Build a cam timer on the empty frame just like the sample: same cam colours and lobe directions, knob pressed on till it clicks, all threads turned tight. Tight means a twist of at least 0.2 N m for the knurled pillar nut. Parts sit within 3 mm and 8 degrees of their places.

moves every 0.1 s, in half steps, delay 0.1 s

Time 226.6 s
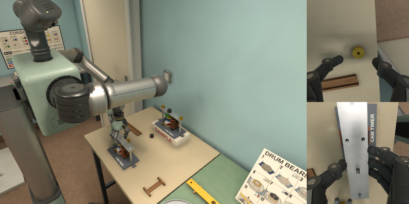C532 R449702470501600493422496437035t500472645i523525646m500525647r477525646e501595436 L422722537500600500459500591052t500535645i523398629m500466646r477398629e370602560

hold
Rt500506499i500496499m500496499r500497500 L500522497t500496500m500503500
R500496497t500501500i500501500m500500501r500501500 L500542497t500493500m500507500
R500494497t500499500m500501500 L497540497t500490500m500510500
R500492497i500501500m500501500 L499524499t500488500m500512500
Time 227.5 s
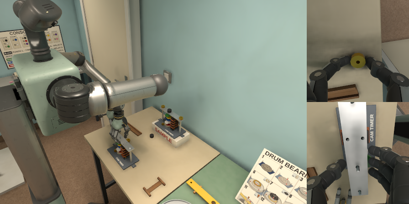C532 R449698470501600493422496437041t500469645i523528647m500527647r477527647e501593436 L422731537500600500459500591025t500522645i523398630m500480646r477398630e372607559

R499472499t500496500 Li500506505r500506505
R499474496 Li500506505r500506505
R500484497 Li500506505r500506505
R500494497 Li500507505r500507505
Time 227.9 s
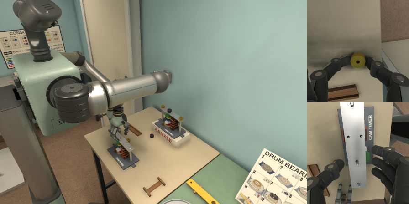C532 R449693470501600493422496437050t500466645i523533647m500533647r477533647e502590435 L422731537500600500459500591022t500521644i523406636m500481646r477405636e372607559

Li500507504m500512496r500507504
Li500507504r500505503
Li500507504r500506503
Li500507504r500507504
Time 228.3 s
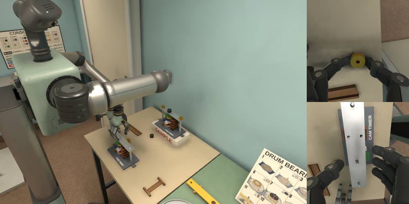C532 R449693470501600493422496437050t500466645i523533647m500533647r477533647e502590435 L422731537500600500459500591022t500521644i523414641m500481646r477413641e372607559

R502496496500498500500t500499500i500501500m500501500r500501500 L499494496500498500500i500507504
R518490484500490500500 L502478485500494500500r500505503e504488502
R535482470503478500500 L508460471500488500500e508480503
R546484461503470500500t500499500i500501500 L515450451500480500500
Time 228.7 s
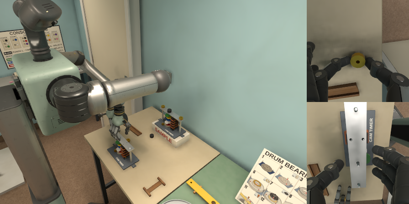C532 R453691467501600494428497431051t500465645i523533647m500534647r477534647e505587431 L423726534500600500455500589022t500521644i523421645m500481646r477420644e372604559

R548488458501466501500 L517448436500470500500
R548490461501464501500 L517450433500466500500
R544492465501464501500 L517456438500464500500
R541494468500464500500 L515458440500464500500
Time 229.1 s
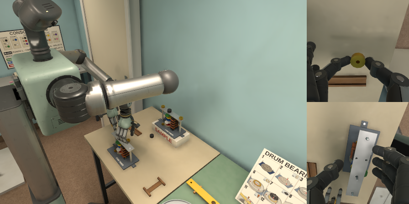C532 R464689459502600496449497414051t500465645i523534647m500534647r477534647e511583420 L426716521500600500434500575022t500521644i523421645m500481646r477420645e376604559

R540496469501466499500 L514460441500464500500
R538496468503466500500 L515460443500464500500
R538496468501464501500 L515462443500464500500e546496488
R537494469501464501500 L515462443500466500500e549490488
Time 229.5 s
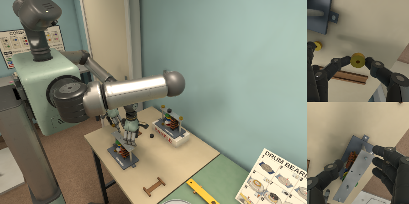C532 R473689453503600497474498403051t500465645i523534647m500534647r477534647e516580409 L430708509500600500416500555022t500521644i523421645m500481646r477420645e384603557

R537494469501464501500 L514460441500464500500e552490485
R535496470501464501500e509482454 L515458440500464500500e562478481
R535496470500464500500 L515458437499464501500e573460476
R537496472501464501500 L517456433499466501500e582448468
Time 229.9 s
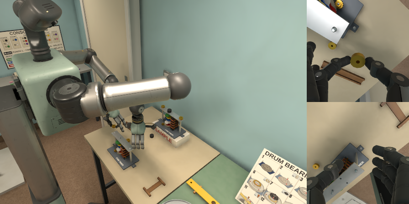C532 R481688446502600498502498400051t500465645i523534647m500534647r477534647e518576399 L433699496500600500405500531022t500521644i523421645m500481646r477420645e398598553

R537496472501464501500 L517456436500468500500e577448465
R535496470501464501500 L512466445500476500500e556466470
R537496469501464501500e504506442 L507480461500484500500e538484476
R538496470500464500500e504516436 L502492482
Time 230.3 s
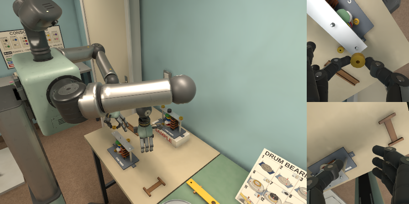C532 R490687440501600500529500404051t500465645i523534647m500534647r477534647e519575386 L436692484500600500401500513022t500521644i523421645m500481646r477420645e411590546

R538496470500464500500e501512439
R539496472501464501500e497506446 L497498500
R544498468500464500500e495514442
R548496464500464500500e494512440
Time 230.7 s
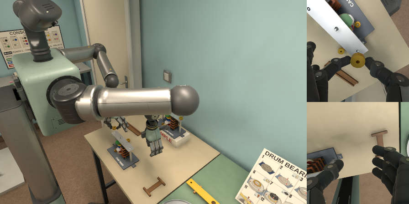C532 R500687433500600500554500416051t500465645i523534647m500534647r477534647e519578372 L436692484500600500401500512022t500521644i523421645m500481646r477420645e412590546

R547496462500466500500
R542502466500472500500
R532506473500480500500
R518502487500490500500
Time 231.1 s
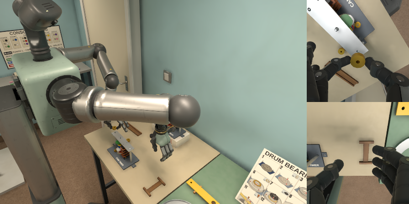C532 R509688426500600500570500429051t500465645i523534647m500534647r477534647e517578362 L437692484500600500401500512022t500521644i523421645m500481646r477420645e412590545

hold
hold
hold
hold
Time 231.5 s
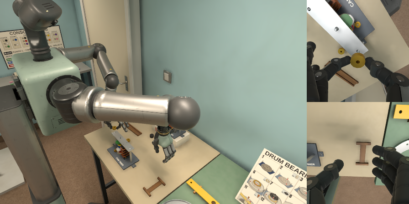C532 R510688425500600500571500430051t500465645i523534647m500534647r477534647e517578362 L437692484500600500401500512022t500521644i523421645m500481646r477420645e411590546

hold
R496498501
L496500501
hold
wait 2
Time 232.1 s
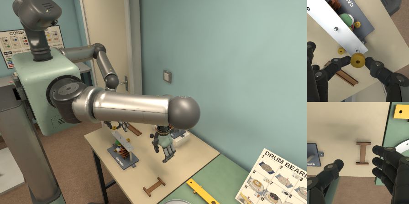C532 R510688426500600500571500430051t500465645i523534647m500534647r477534647e517578362 L436692484500600500401500512022t500521644i523421645m500481646r477420645e411590546

L497502500497500500500
L497506503
L497516503
L496522501
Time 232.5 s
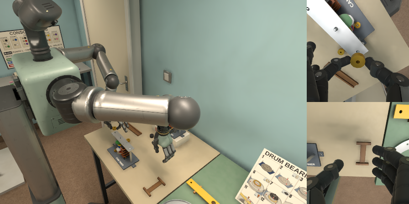C532 R510688426500600500571500430051t500465645i523534647m500534647r477534647e517578362 L437694484500600499401500512022t500521644i523421645m500481646r477420645e410592546

L497516500
hold
hold
hold
hold
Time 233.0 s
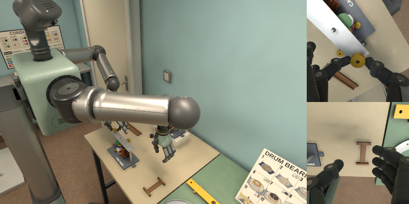C532 R510688426500600500571500430051t500465645i523534647m500534647r477534647e517578362 L437696484500600499401500512022t500521644i523421645m500481646r477420645e410593546

L497500500
L497504500
L497506500
L497508500
L497508500
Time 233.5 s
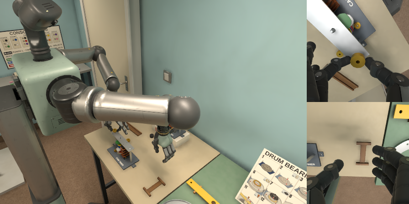C532 R510688426500600500571500430051t500465645i523534647m500534647r477534647e517578362 L437697484500600499401500512022t500521644i523421645m500481646r477420645e410594546

L499506501
L499502501
hold
hold
L497500500501546499500t500491497i500501500m500514494r500500499
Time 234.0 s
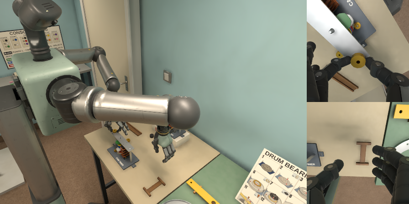C532 R510688426500600500571500430051t500465645i523534647m500534647r477534647e517578362 L437698484500600499401500512022t500521645i523421645m500482646r477420645e410595546

L499500499501592499500m500515494e513482493
L499500499500608500500t500490497i500501500
R497496500 L496498498501612501500r500501501
L496498498501612501500m500514495e514478492
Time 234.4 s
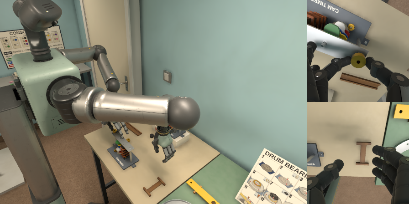C532 R510688426500600500571500430051t500465645i523534647m500534647r477534647e517579362 L437698484500600499428500570021t500521645i523422645m500482646r477421644e413591544

L496500498500610500500r500502501
L494500500500608500500e512476492
L494500500500610500500
L496500501500610500500
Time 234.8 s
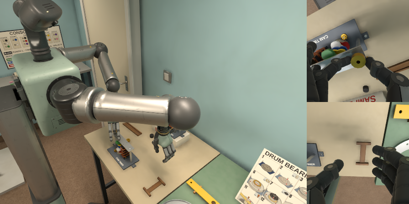C532 R510687426500600500571500430051t500465645i523534647m500534647r477534647e517578362 L437698484499600500503500600021t500521645i523422645m500482646r477423645e416586543

L496500501500612500500e513476491
L496498501501612499500
L496498501503610500500
L497500503501610501500e513480488
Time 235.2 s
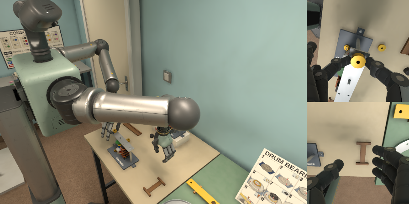C532 R510688426500600500571500430051t500465645i523534647m500534647r477534647e517579362 L436698484500600500577500564022t500521645i523422645m500482646r477423645e419581540

L497500503500610500500
L497500503501610499500e501496499
L497500503501610499500
L497500503500610500500e499498501
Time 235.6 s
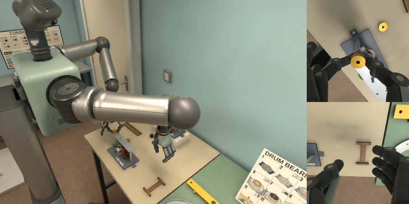C532 R510688426500600500571500430051t500465645i523534647m500534647r477534647e517578362 L436698484500600501599500486021t500521645i523422645m500482646r477423645e420579539

L500500503500612500500e496504504
L500500503500612500500
L499498501501612499500e496506504
Re501496504 L499498501501610499500
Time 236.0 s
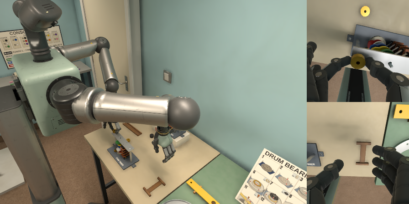C532 R510687426500600500571500430051t500465645i523534647m500534647r477534647e517579362 L436698484500600500555500417021t500521645i523422645m500482646r477423645e419579539

L499500501500610500500e501492499
L499500501500612500500e496506504
L499500501500610500500e496508504
L499500501501610499500
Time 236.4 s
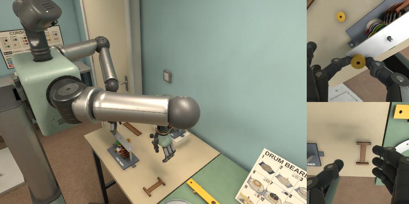C532 R510688426500600500571500430051t500465645i523534647m500534647r477534647e517578362 L436699484500600500475500403021t500521645i523422645m500482646r477423645e419579540

L500500500501602499500
L499498501500566500500
L499498501500522500500
L499500501
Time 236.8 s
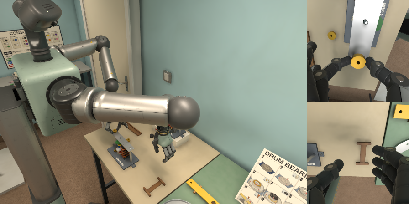C532 R510687426500600500571500430051t500465645i523534647m500534647r477534647e517578362 L436698484500600499425500434021t500521645i523422645m500482646r477423645e420577538

hold
Lt500493497m500511496
L499500501500496500500t500497499m500504499
L499500501500494500500t500501500m500499500
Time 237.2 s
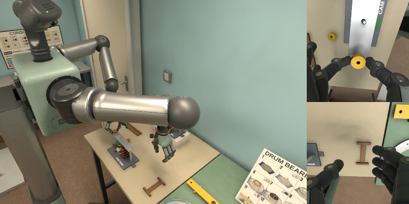C532 R510687426500600500571500430051t500465645i523534647m500534647r477534647e517578362 L436699484500600500425500434022t500522645i523422645m500482646r477423645e420577538

L497500500500492500500
L497500500500484500500m500499500
L497500500500446500500t500501500m500499500
L497500500499406499500t500503500m500497500
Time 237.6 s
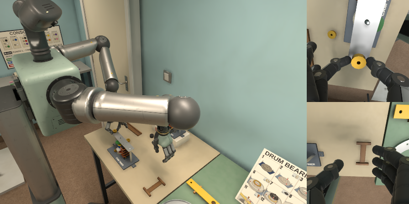C532 R510687426500600500571500430051t500465645i523534647m500534647r477534647e517578362 L437699484500600500441500420025t500523645i523422645m500480646r477423645e420578539

L496498501499388499500t500503500m500496500
L496498501500386500500m500497500
L494500500500384500500t500501500i500488494m500498500r500488494e491524505
L496500498500384500500i500483491r500486492
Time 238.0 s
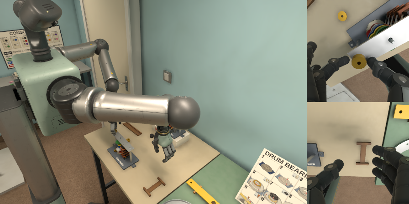C532 R510687426500600500571500430051t500465645i523534647m500534647r477534647e517578362 L436699484500600500522500402031t500526645i523420644m500477646r477420644e417584542

L497498500499384499500i500481488m500499500r500486492
L497498500499384499500r500487491
L496500498500384500500r500489492e494520503
L497500500500384500500r500491493
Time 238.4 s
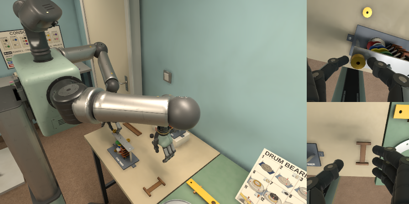C532 R510687426500600500571500430051t500465645i523534647m500534647r477534647e517578362 L436699484500600500589500455032t500526645i523405635m500476646r477403634e414589543

L497498500500386500500
L496500498500386500500
L497500500500386500500e493516504
L497498500500384500500r500499499
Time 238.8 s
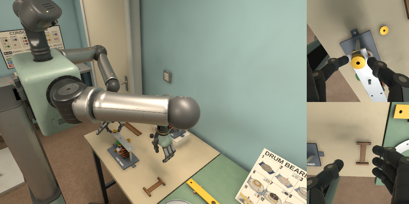C532 R510688426500600500571500430051t500465645i523534647m500534647r477534647e517578362 L436699484499600500592501539032t500526645i523405635m500476646r477398630e412593545

L497498500500386500500
L497500500500386500500
L499500501500386497500e497498503
L499500501501386499500e503488503
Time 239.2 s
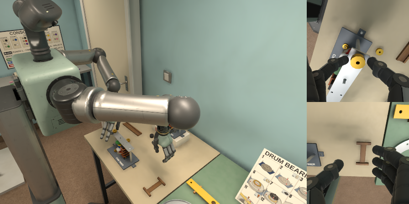C532 R510687426500600500571500430051t500465645i523534647m500534647r477534647e517578362 L436699484499600500529500596032t500526645i523405635m500476646r477397629e411596545

L499498499500386500500
L497498497499386499500e494508503
L496498501499384499500e498488504
L497498503500384500500
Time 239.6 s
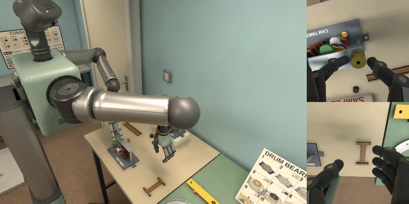C532 R510687426500600500571500430051t500465645i523534647m500534647r477534647e517578362 L436699484500600500445500583032t500526645i523405635m500476646r477397629e410596545

L497500500500386500500
L497500500499384499500e494502505
L499498501499384499500e501488501
L499498501499394499500
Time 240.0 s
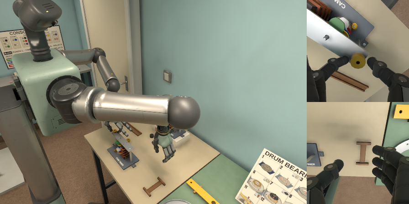C532 R510687426500600500571500430051t500465645i523534647m500534647r477534647e517578362 L437699484500600499401500511032t500526645i523405635m500476646r477397629e410596546

L497500500500434500500
L496500501500476500500
L497498500
hold
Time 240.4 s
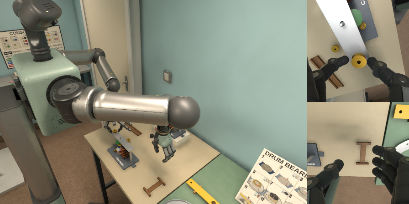C532 R510687426500600500571500430051t500465645i523534647m500534647r477534647e517578362 L437699484500600499402500481032t500526645i523405635m500476646r477397629e409598546

Lt500498500i500493494m500501501
L497496500500504497500t500495500m500504501
L496496498502504496500t500495500i500493494
L496496498502504496500t500495500m500506500
L496494498502506496500t500499500m500506500e501492501
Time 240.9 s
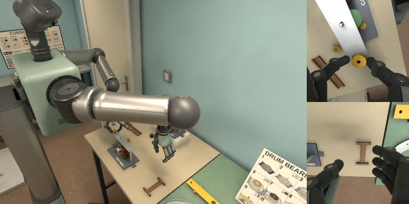C532 R510687426500600500571500430051t500465645i523534647m500534647r477534647e517578362 L437698484502600500401502484026t500523645i523400631m500479647r477397629e409598546

L497496497500510497500t500497499i500499499m500505498r500501501
L499498499500522500500t500493498i500502501m500510496r500505504
L497498500500558500500t500489496i500505504m500515493r500506505
L497498500500594500500t500489496i500507506m500515494r500506505e500482503
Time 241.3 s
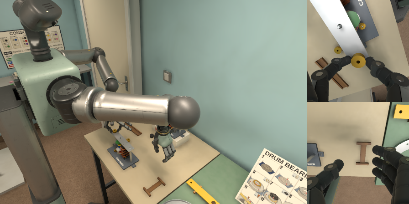C532 R510687426500600500571500430051t500465645i523534647m500534647r477534647e517578362 L437698484503600500400503493022t500522645i523400631m500482647r477399630e409597546

L497498500500612500500t500488496i500506504m500516494r500506505
L497498500500614500500i500504503r500506505e507476496
L497498500501614499500i500503502r500507505
L497498500501614499500i500505503r500507504
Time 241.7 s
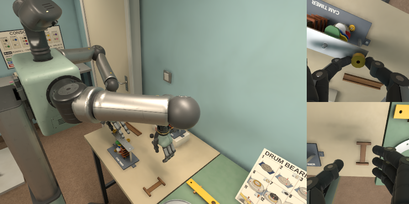C532 R510687426500600500571500430051t500465645i523534647m500534647r477534647e517578362 L436698484502600497431503572021t500521645i523408638m500482646r477406637e410591546

L497498500501616501500i500503502e513478493
L497498500501614501500i500503502r500505503
L499498499500614500500i500503502r500507504e516474491
L499498499500616500500
